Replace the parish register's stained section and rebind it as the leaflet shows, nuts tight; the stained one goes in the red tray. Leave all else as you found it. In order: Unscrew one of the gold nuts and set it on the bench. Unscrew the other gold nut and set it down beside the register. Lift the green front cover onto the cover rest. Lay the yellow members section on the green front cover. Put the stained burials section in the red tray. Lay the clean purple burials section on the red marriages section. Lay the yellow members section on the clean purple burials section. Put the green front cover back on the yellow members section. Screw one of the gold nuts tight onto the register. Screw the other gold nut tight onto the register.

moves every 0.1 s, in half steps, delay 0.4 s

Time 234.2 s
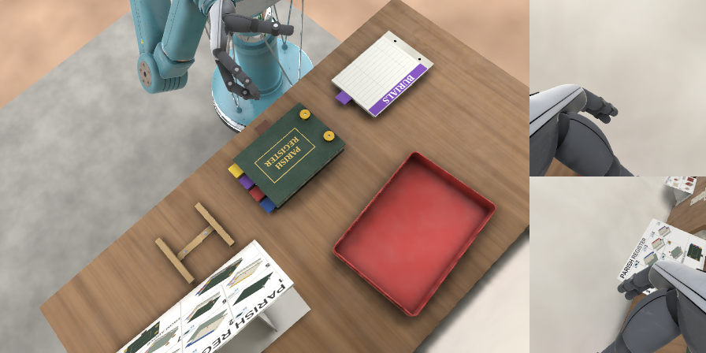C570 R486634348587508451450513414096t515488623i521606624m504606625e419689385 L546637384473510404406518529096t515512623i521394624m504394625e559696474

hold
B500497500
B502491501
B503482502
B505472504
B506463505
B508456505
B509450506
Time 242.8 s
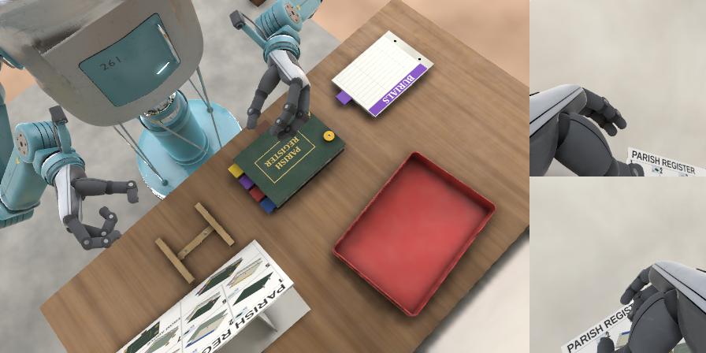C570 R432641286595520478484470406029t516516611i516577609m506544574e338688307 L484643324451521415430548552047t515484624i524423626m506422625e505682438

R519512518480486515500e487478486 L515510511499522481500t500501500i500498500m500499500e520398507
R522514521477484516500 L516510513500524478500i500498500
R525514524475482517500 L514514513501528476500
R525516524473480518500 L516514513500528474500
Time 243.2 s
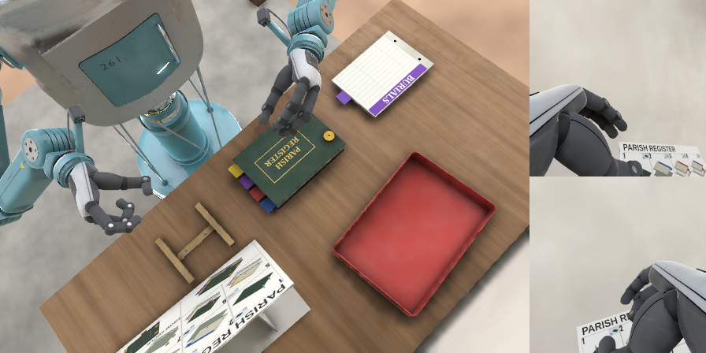C570 R438645292595529486502451413030t516516608i516578608m506544574e333685306 L487646327440531426451559564040t515480624i523427625m506425625e515661447

R525516524473480518500 L514516512502528473500
R526516526473480518500 L514516512502528473500
R526516526474482520500 L515514511500528474500
R526516526474482520500 L515514511500528474500
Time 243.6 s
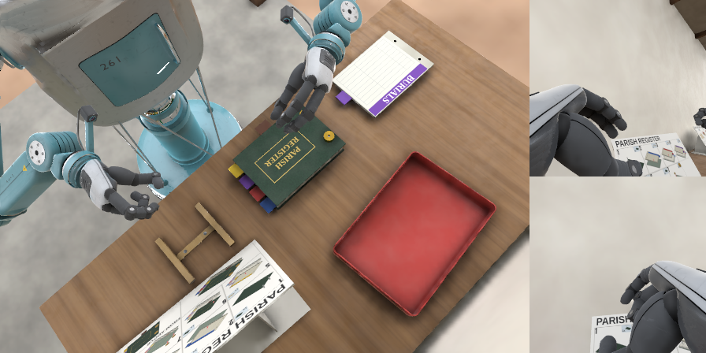C570 R442648297592538491518439423030t516516607i516578608m506544575e332681303 L491649330434540436473566570041t515481624i524425625m506425625e518642447

R526516526474480520500 L514512512500528474500
R526516526473480518500 L514512512500528474500
R526514526473480518500e517462480 L514512512500528474500
R526516526474480520500e521458478 L514514512500528474500
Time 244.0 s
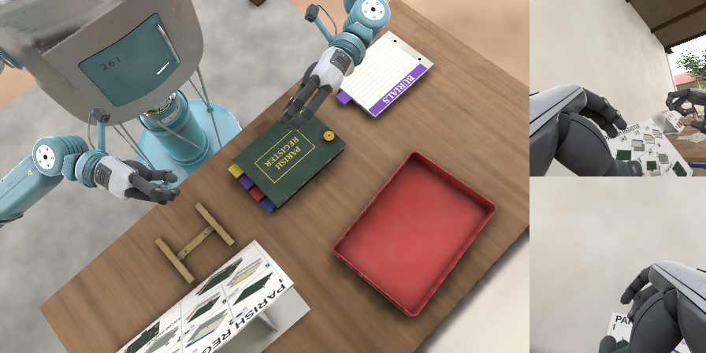C570 R448652302587549495537429440030t516516607i516578608m506544575e333676300 L494652333431553450501569572042t515481624i524425625m506424625e519636442

R526516526474480520500e525460481 L514512512500528474500
R527516528473480518500e530462483 L514512512500528474500
R527514528473482518500 L512512512500530474500
R527516528474482520500 L512514512500530474500
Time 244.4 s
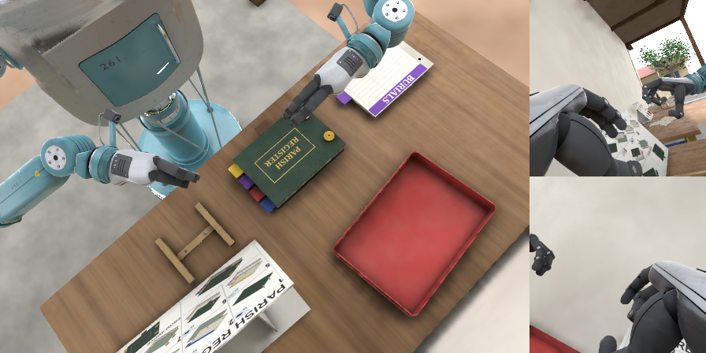C570 R453656308580560495554425462030t516516607i516578608m506544575e336670296 L497656336434566464528566569042t515481624i524425625m506424625e519633435

R527516528474480520500 L512514512500528474500
R527516528474480520500 L512514512500528474500
R527516528473482518500 L512514512500528474500
R527516528473482518500 L512514512500528474500
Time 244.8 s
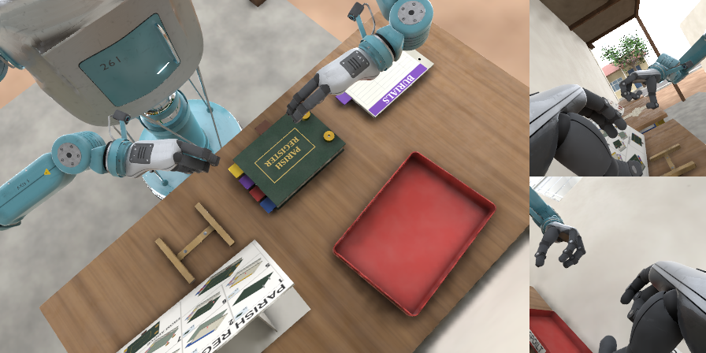C570 R459660313572569493568428485030t516516607i516578608m506544575e342662292 L500659339441578477554559560042t515481624i524425625m506424625e518631427

R526518526474480520500 L512514512500528474500
R527516528474480520500 L512512512500528474500
R527516528473482518500 L513512514498528475500
R527518528473482518500e551446507 L511514515498528475500
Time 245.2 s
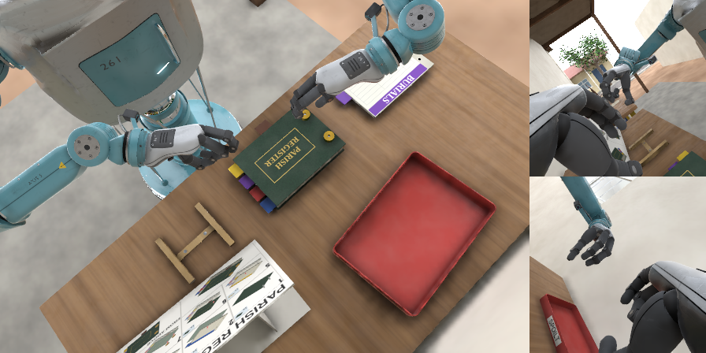C570 R464664319563577487578438509030t516516607i516578608m506544575e351653290 L503662342453588488575547546042t515481624i524425625m506424625e516628420

R527518528474482520500e552444511 L511516515500528474500
R527516528474482520500 L511514515500528474500
R527518528474480520500 L512514512500528474500
R528518530473480518500 L510514513501526476500e492478490
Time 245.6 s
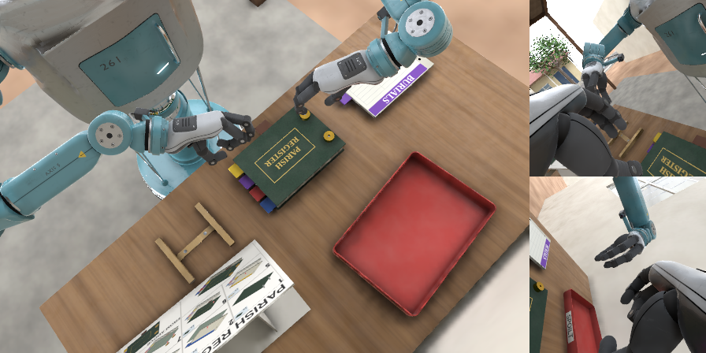C570 R469668324554581480582453531030t516516607i516578608m506544575e361644289 L506665345469595495590531529042t515481624i524425625m506424625e514626414

R525516529473482518500 L509512511500524478500
R525516529475482517500 L506508510499518483500
R523516525477484516500 L505506507500512489500
R519512518481488512500 L503504503500506494500
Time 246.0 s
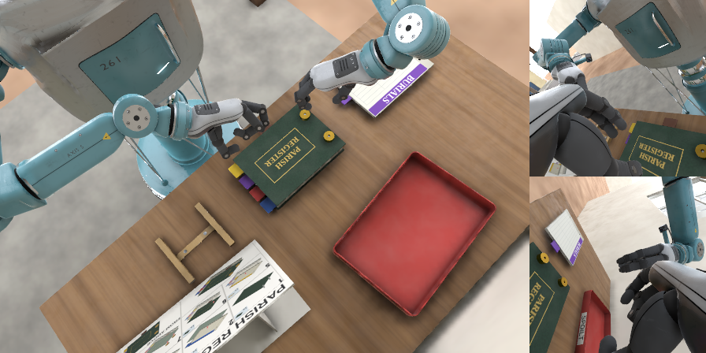C570 R475672330546584470582473550030t516516607i516578608m506544575e372633293 L509669349487599499599513509042t515481624i524425625m506424625e513623411

R512506512489492509500
R502504506495496504500
R501500502
R500500500
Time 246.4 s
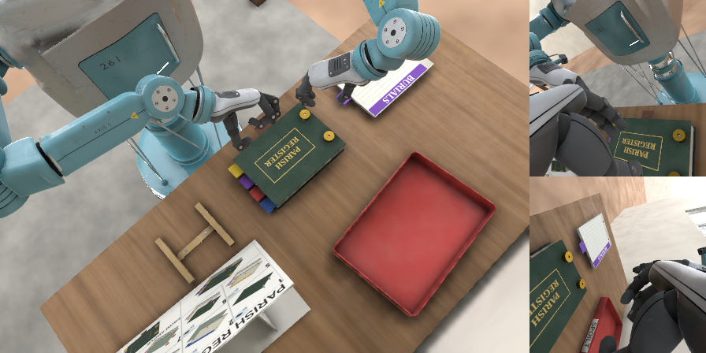C570 R480675335540583460577494564030t516516607i516578608m506544575e384625299 L511671351499600500600501495042t515481624i524425625m506424625e512620411

hold
R500504500 L500504500
R500516500e503554488 L500516500e509536501
R502534499e507606480 L499534498503500501500e519568503
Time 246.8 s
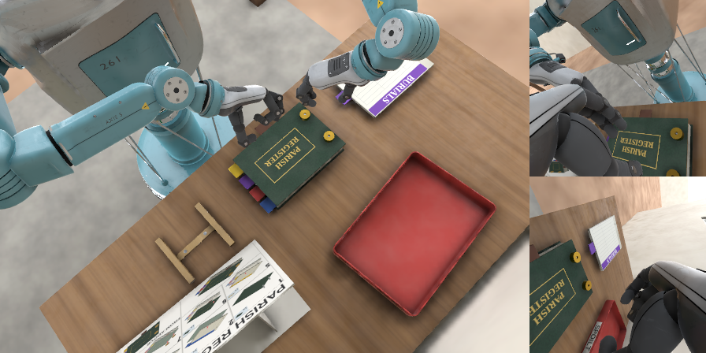C570 R481676337538582457574500567030t516516607i516578608m506544575e387623301 L512671351500600500600500494042t515481624i524425625m506424625e512620411

R503548497e509628479 L501548497e523584503
R503546497500500500500e511622485 L504546498e521582504
R498534501e513610490 L501534502e520576507
R497518503e513588499 L499518503e515558505
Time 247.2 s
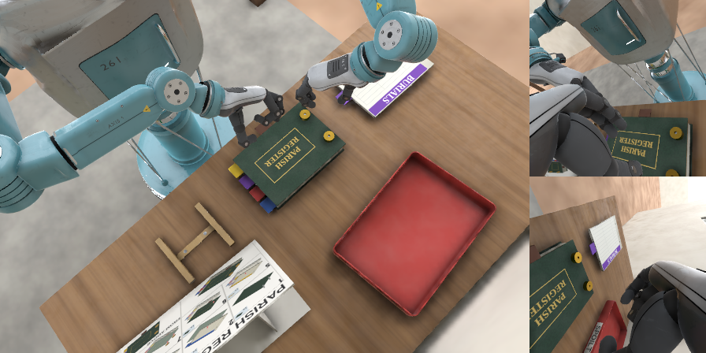C570 R481678337538582457574500567030t516516607i516578608m506544575e387627300 L511673351500600500600500494042t515481624i524425625m506424625e513623411

Re508552503 L498504501e503532503
R499498503 L498498501498500501500e501510502
hold
L500502500500500500500
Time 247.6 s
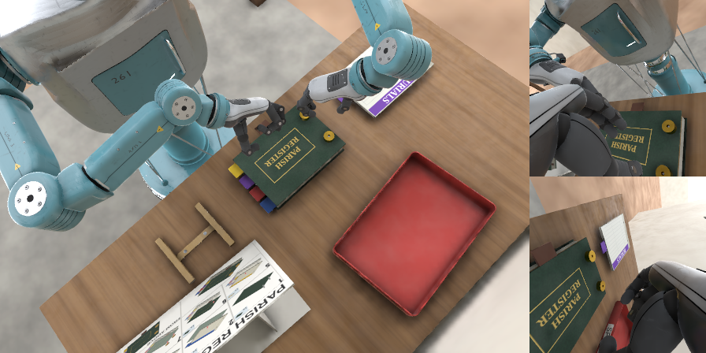C570 R482687336538582458574500567030t516516607i516578608m506544575e389653297 L512682351500600501600500494042t515481624i524425625m506424625e517640412

hold
R502508499 L500508500
R504522498 L504524498
R507542495 L507542497
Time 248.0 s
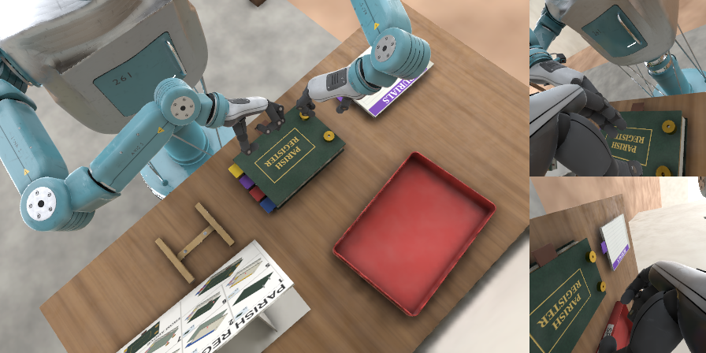C570 R481687337538582457574500567030t516516607i516578608m506544575e390659297 L511682351500600500600500494042t515481624i524425625m506424625e518644412

R508558494 L508558494
R508566492500502500500 L508566492
R508566494 L508566494
R508558494 L508558494499500498500
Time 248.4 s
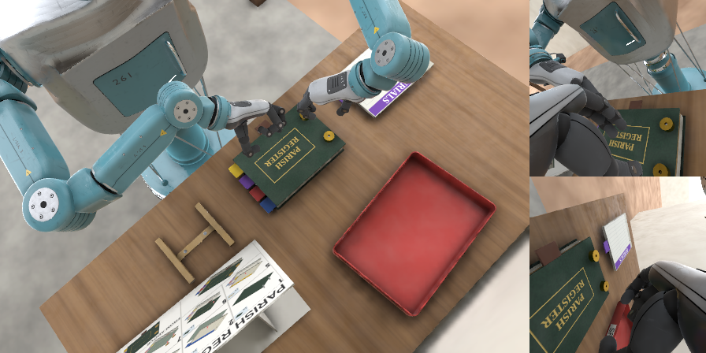C570 R482690337538582457574500567030t516516607i516578608m506544575e390660298 L512685351500600500600500494042t515481624i524425625m506424625e518645412

R507544495 L507544497
R504526498 L503526497
hold
R500502500 L500504500
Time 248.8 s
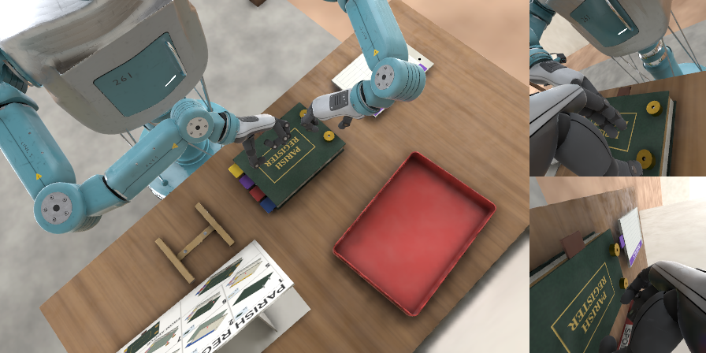C570 R484704335538582457575500566030t516516607i516578608m506544575e390668299 L514699349500600500600500494042t515481624i524425625m506424625e518651411

hold
hold
hold
L500478500497498499500
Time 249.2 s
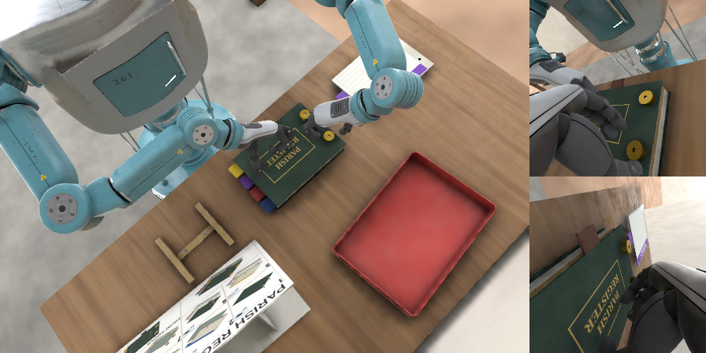C570 R485709335538582457575500566030t516516607i516578608m506544575e389672300 L514703349500600500600500494042t515481624i524425625m506424625e517653410

L500458500493494499500
L505442491486488497500
L510438478480484498500
L516450461474482496500
L521466448470480495500
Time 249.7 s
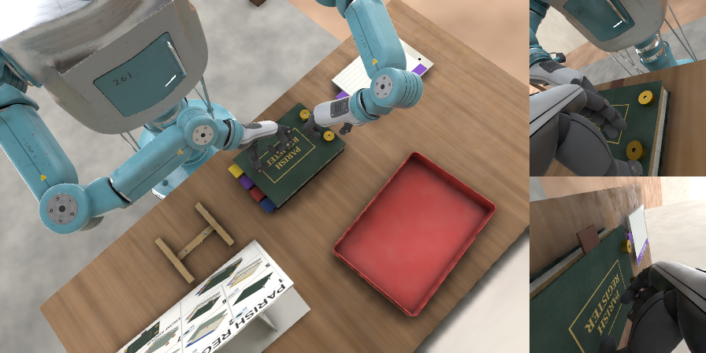C570 R484709335538582457575500566030t516516607i516578608m506544575e389672300 L514702349501600499600499495042t515481624i524425625m506424625e518653410

L525474442470478495500
L525476442471478497500
L523476442470478495500
L523478442472480495500
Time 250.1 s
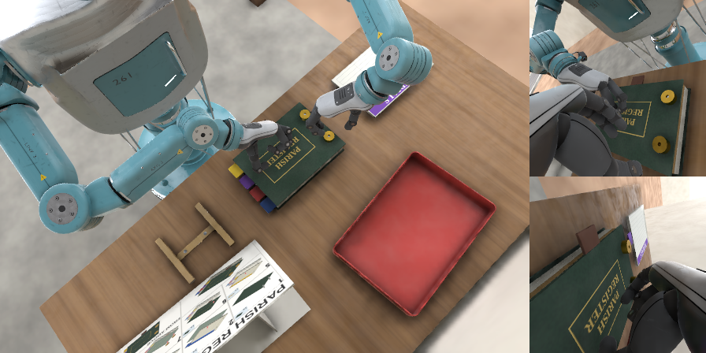C570 R484709335538582457575500566030t516516607i516578608m506544575e389672300 L517690344504599486600497506042t515481624i524425625m506424625e519648414

L523478442472480495500
L523478441470478495500
L525478440470478495500
L525476440470478495500
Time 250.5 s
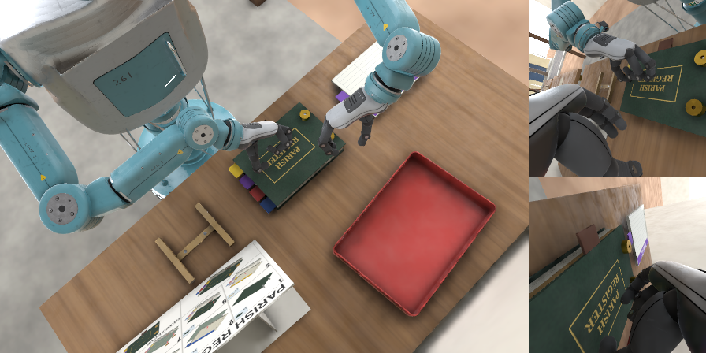C570 R484709335538582457575500566030t516516607i516578608m506544575e389672300 L522685331511593466597497522042t515481624i524425625m506424625e519648414

L523478441470478495500
L523480442470480495500
L522480443472480495500
L520480448474480494500
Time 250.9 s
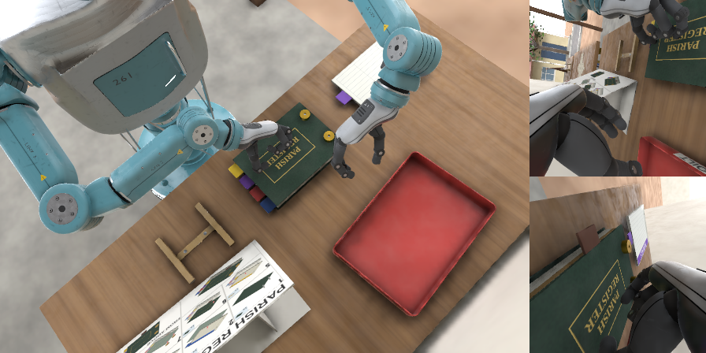C570 R484709335538582457575500566030t516516607i516578608m506544575e389672300 L527680317520584450593500537042t515481624i524425625m506424625e518649413

L513484460479486496500
L511490474486490497500
L507496486
hold
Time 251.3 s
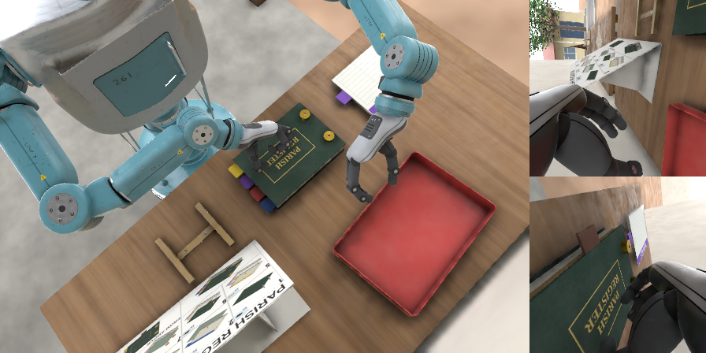C570 R484709335538582457575500566030t516516607i516578608m506544575e389672300 L533675304531572438586506550042t515481624i524425625m506424625e518651410

hold
hold
L500500500
L498496496497502499500
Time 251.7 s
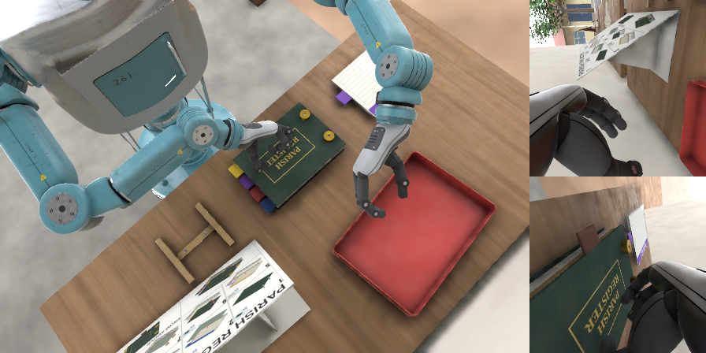C570 R484709335538582457575500566030t516516607i516578608m506544575e389672300 L536672298538564433582510556042t515481624i524425625m506424625e517652409

L495492493494504496500e501494502
L492486490491504495500e501492502
L490480487486506493500e500496500
L488474481483508490500e498500496
L486468478480508489500e498500496
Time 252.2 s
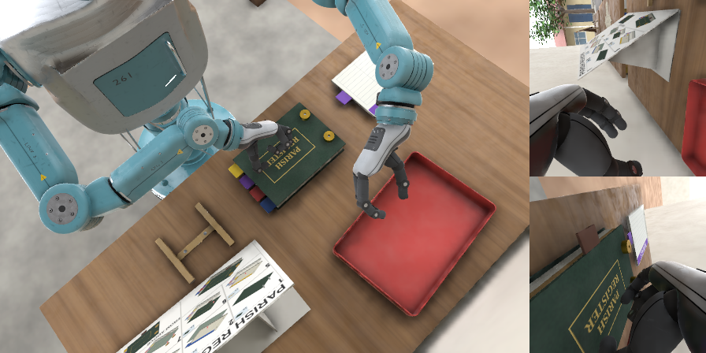C570 R484709335538582457575500566030t516516607i516578608m506544575e389672300 L535671297538563432583511555042t515481624i524425625m506424625e517653408

L485462476475508487500e500498496
L485456474471508484500e498498496
L483450475471506482500e498498494
L484446472468504481500e497498493
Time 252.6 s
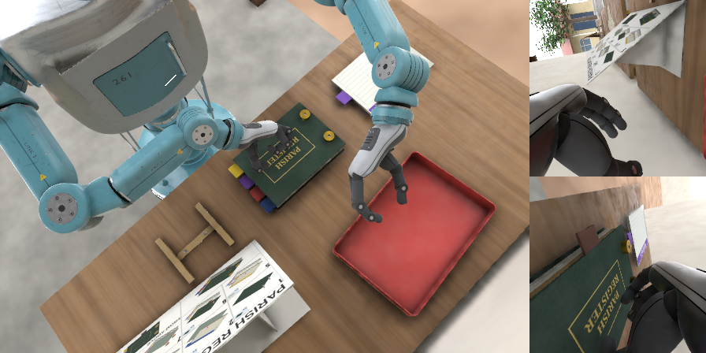C570 R484709335538582457575500566030t516516607i516578608m506544575e389672300 L533666294538553424586511550042t515481624i524425625m506424625e517651408

L487442473467502479500e497498493
L493440477466498475500e498498494
L494438481466494475500e498498496
L497440482466490475500e498498490
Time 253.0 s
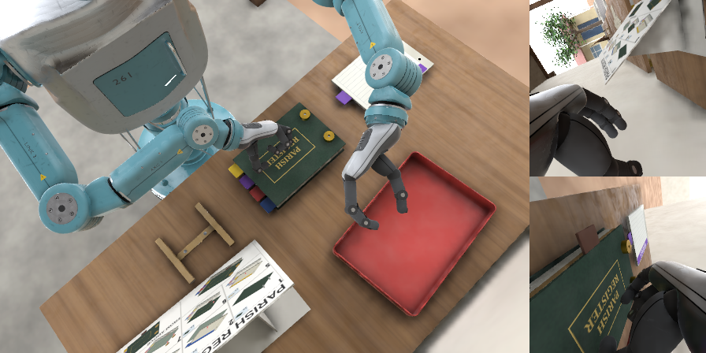C570 R484709335538582457575500566030t516516607i516578608m506544575e389672300 L530656288539532413589510544042t515481624i524425625m506424625e517651407

L502444484469484474500e497500493
L508448488473480472500e497498493
L511454491478476473500e496498491
L517462493484470472500
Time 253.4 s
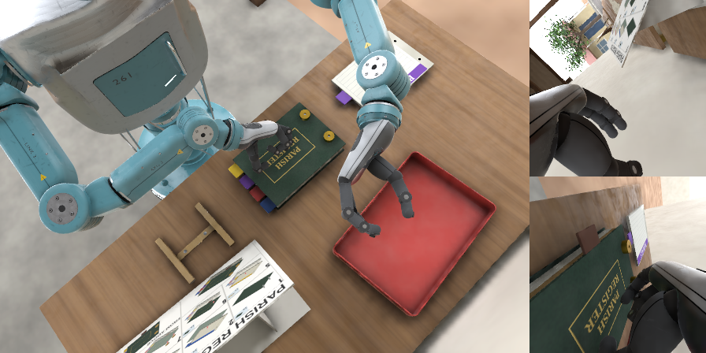C570 R484709335538582457575500566030t516516607i516578608m506544575e389672300 L528642283544503410590505544042t515481624i524425625m506424625e516650406

L518472497490468472500
L517482499498468470500e496498491
L518496501507466471500e496500491
L517512499517466469500e495498489
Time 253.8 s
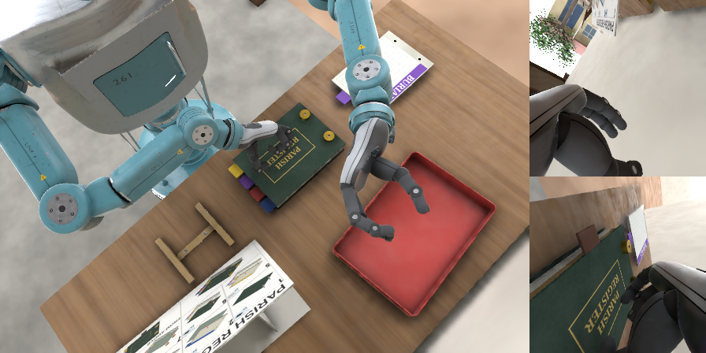C570 R484709335538582457575500566030t516516607i516578608m506544575e389672300 L531630281555477420582497557042t515481624i524425625m506424625e515649404

L516522502526468469500e495496489
L518538507536470476500e496496491
L529564516547470487500e498496494
L543594530556470505500e499496498
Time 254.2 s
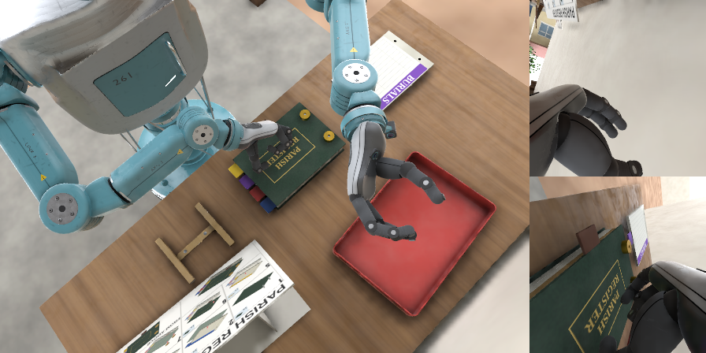C570 R484709335538582457575500566030t516516607i516578608m506544575e389672300 L535627281567465434564481575042t515481624i524425625m506424625e515649402

L551618548560472525500e502496506
L548630567561472542500e504498509
L535630578558474551500
L514624585557480554500
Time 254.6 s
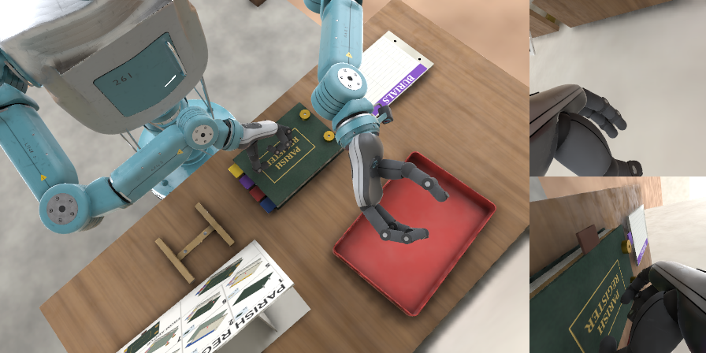C570 R484709335538582457575500566030t516516607i516578608m506544575e389672300 L541638284576473441542451576042t515481624i524425625m506424625e514648400

L492612588556486555500
L473596590554492555500e504498509
L458580587549498555500e504496509
L451562584545504555500e504498509
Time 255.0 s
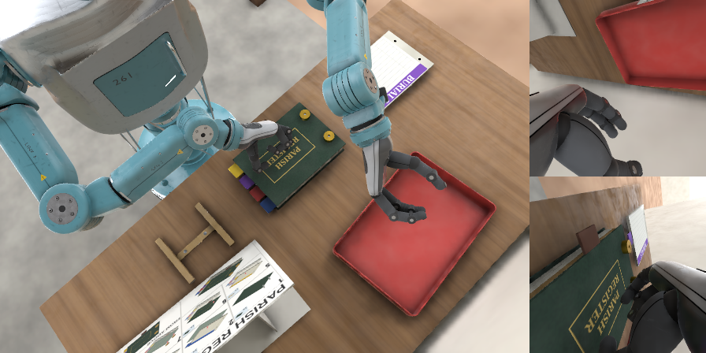C570 R484709335538582457575500566030t516516607i516578608m506544575e389672300 L550667299587521455547435559042t515481624i524425625m506424625e515648402

L444544578540508553500e503500507
L441528572536510550500e502500506
L442514568531514548500e502500506
L446502562526516546500e502500506
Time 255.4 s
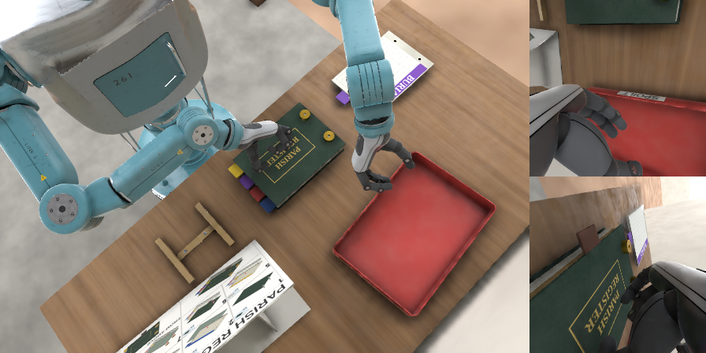C570 R484709335538582457575500566030t516516607i516578608m506544575e389672300 L542688318570566474571439536042t515481624i524425625m506424625e516648405

L452494555522514541500e502500506
L457492546518514538500e502500504
L464488539514514533500e501500502
L471484534510512528500e503500501
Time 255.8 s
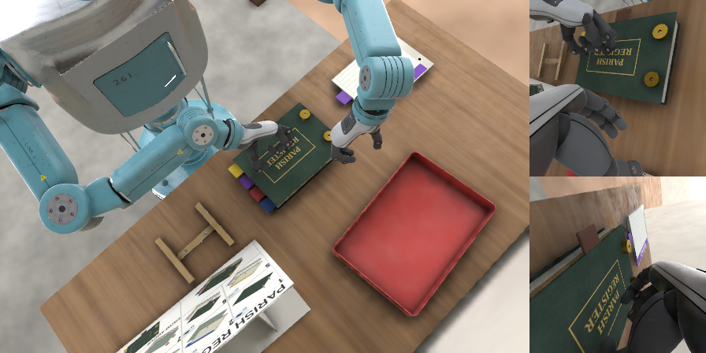C570 R484709335538582457575500566030t516516607i516578608m506544575e389672300 L528694334540591488591462515042t515481624i524425625m506424625e517648407

L476484530508512525500e501500502
L481488523506510519500
L487490514504506516500
L493494509504504509500
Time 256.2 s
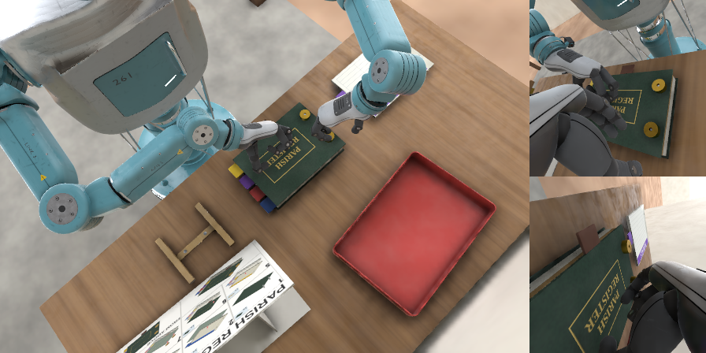C570 R484709335538582457575500566030t516516607i516578608m506544575e389672300 L519692344514599496599486501042t515481624i524425625m506424625e517648409

L497498503
L498500501
hold
hold
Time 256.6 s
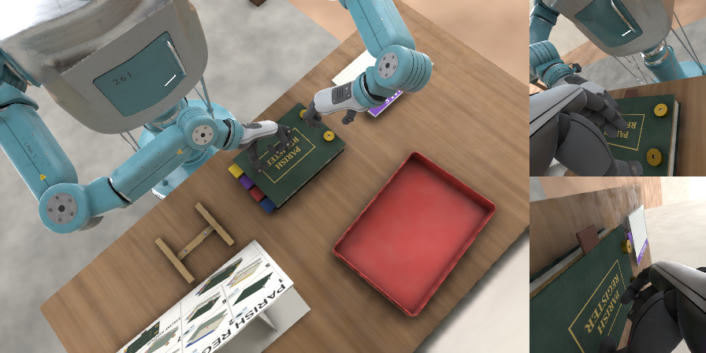C570 R484709335538582457575500566030t516516607i516578608m506544575e389672300 L514689349501600499600499495042t515481624i524425625m506424625e517649410

hold
L500516500
L500534500
L500548500
L500552500
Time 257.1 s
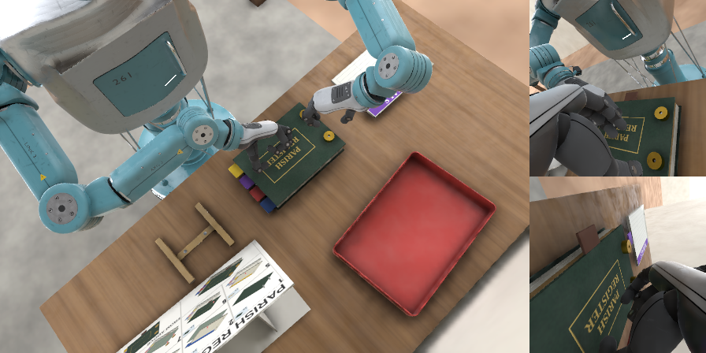C570 R484709335538582457575500566030t516516607i516578608m506544575e389672300 L514689349500600500600500494042t515481624i524425625m506424625e517649409

L500546500
L500536500e501510502
L500520500
hold
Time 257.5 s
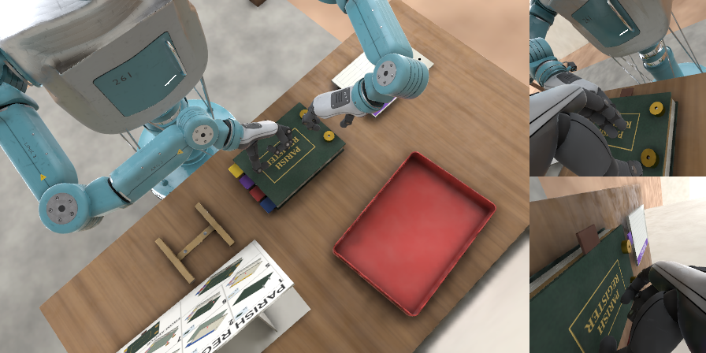C570 R484709335538582457575500566030t516516607i516578608m506544575e389672300 L514696349500600500600500494042t515481624i524425625m506424625e517652410

hold
hold
R500512500 L500514500
R498522501 L500526500
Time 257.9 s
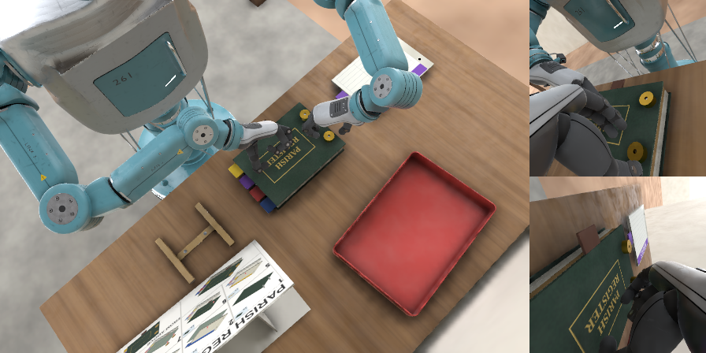C570 R484709335538582457575500566030t516516607i516578608m506544575e389672300 L514703349500600500600500494042t515481624i524425625m506424625e518654410

R499524503 L500528500
R500520500 L500524500
R500518500499500498500 L500520500
R500516500 L500516500
